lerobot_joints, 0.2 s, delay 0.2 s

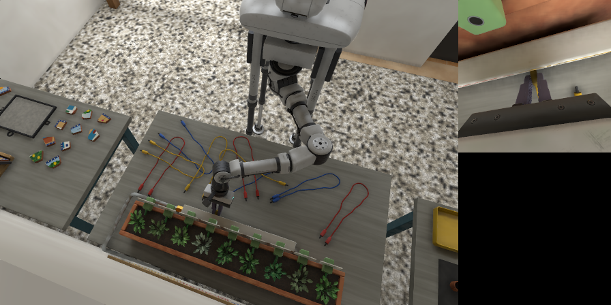R joints -40 93 91 104 110 78 -65, 824 -101 33, 42 0 -91, -1 -100 -1, 12. Torso joints 603. Base. Camera 1094 82 1169, -43 -18 -89, -33 94 -3
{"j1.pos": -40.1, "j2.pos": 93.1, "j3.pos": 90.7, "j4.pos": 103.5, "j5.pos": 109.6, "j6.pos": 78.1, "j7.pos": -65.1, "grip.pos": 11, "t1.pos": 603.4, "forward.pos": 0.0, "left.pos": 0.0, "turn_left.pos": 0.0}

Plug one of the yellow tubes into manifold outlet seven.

{"j1.pos": -40.0, "j2.pos": 93.2, "j3.pos": 90.7, "j4.pos": 103.4, "j5.pos": 109.3, "j6.pos": 78.4, "j7.pos": -64.8, "grip.pos": 24, "t1.pos": 603.4, "forward.pos": -0.2, "left.pos": 0.0, "turn_left.pos": 0.0}
